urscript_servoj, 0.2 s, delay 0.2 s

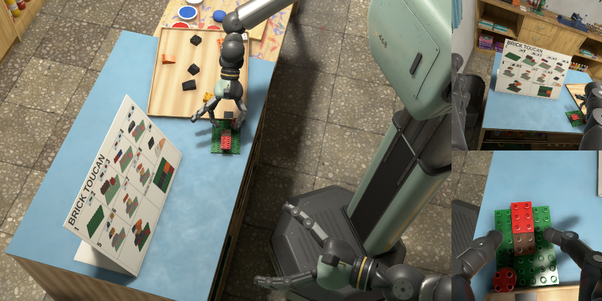R joints -8 48 -13 89 -54 -2 99, 418 -283 858, 28 59 -76, 92 -38 5, 44, tips 0 -36 145, 23 102 130, 0 26 146, -23 103 129. L joints -8 39 35 126 -68 6 164, 510 287 1266, 70 -67 -25, -61 -74 26, 126, tips 0 76 145, 23 -74 147, 0 -74 147, -23 -74 147. Torso joints 925. Base. Camera 733 586 2166, -18 -50 -85, -95 32 2
servoj([-0.1326, 0.8298, -0.2324, 1.5560, -0.9490, -0.0347, 1.7252]) # right
rq_move(165) # right
set_thumb([0.000, -0.036, 0.145]) # right
set_index([0.023, 0.102, 0.130]) # right
set_middle([0.000, 0.026, 0.146]) # right
set_ring([-0.023, 0.103, 0.129]) # right
servoj([-0.1382, 0.6728, 0.6116, 2.2013, -1.1816, 0.0983, 2.8593]) # left
rq_move(0) # left
set_thumb([0.000, 0.076, 0.145]) # left
set_index([0.023, -0.074, 0.147]) # left
set_middle([0.000, -0.074, 0.147]) # left
set_ring([-0.023, -0.074, 0.147]) # left
set_torso([0.925])
set_base([0.000, 0.000, 0.0000])

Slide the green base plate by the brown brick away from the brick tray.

servoj([-0.0953, 0.8107, -0.2635, 1.5016, -0.9622, -0.0062, 1.6818]) # right
rq_move(162) # right
set_thumb([0.000, -0.033, 0.145]) # right
set_index([0.023, 0.103, 0.129]) # right
set_middle([0.000, 0.031, 0.146]) # right
set_ring([-0.023, 0.103, 0.128]) # right
servoj([-0.1391, 0.6722, 0.6126, 2.2020, -1.1818, 0.0990, 2.8592]) # left
set_base([0.000, 0.000, 0.0003])
